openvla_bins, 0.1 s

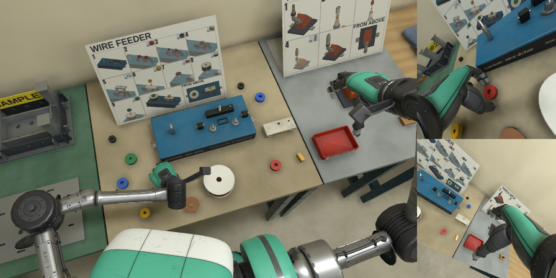R 308 -68 687, 3 42 91, -28 -87 41, 96, tips 15 -12 123, 21 106 124, 4 106 125, -13 107 122, -28 104 102. L -124 135 1009, 2 40 92, 55 76 -34, 51, tips 15 -14 125, 23 -80 125, 6 -80 125, -10 -40 66, -21 -39 59. Camera 986, -3 -41 -91

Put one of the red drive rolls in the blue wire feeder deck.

128 128 128 128 128 128 255 128 128 128 128 128 128 128 128 128 128 128 128 128 128 128 129 128 127 127 129 128 112 128 126 128 128 130 128 128 130 128 128 128 128 128 128 128
